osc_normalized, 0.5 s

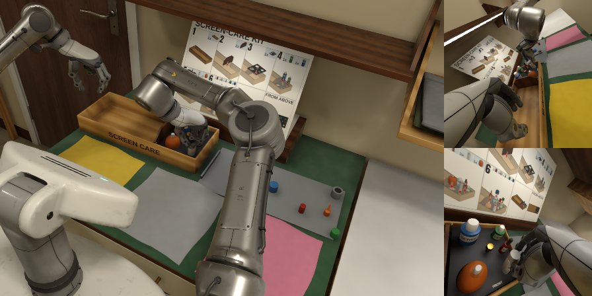R 644 75 91, 4 -3 -100, 67 -74 5, 9, tips 17 39 132, 26 76 136, 6 53 128, -11 46 60. L 621 411 190, -1 0 -100, -50 86 0, 35, tips 14 -25 134, 25 -76 135, 7 -76 135, -11 -43 71. Base. Camera -115 -281 800, 72 24 -65, 39 -92 9

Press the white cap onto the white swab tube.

[0.000, 0.000, 0.000, 0.000, 0.000, 0.000, 0.32, -0.013, -0.061, 0.010, 0.000, -0.001, 0.000, 0.006, 0.108, 0.037, 0.000, -0.014, 0.055, 0.000, 0.000, 0.000, 0.000, 0.000, 0.000, 0.32, 0.000, 0.000, 0.000, 0.000, 0.000, 0.000, 0.000, 0.000, 0.000, 0.000, 0.000, 0.000, 0.000, 0.000, 0.000]
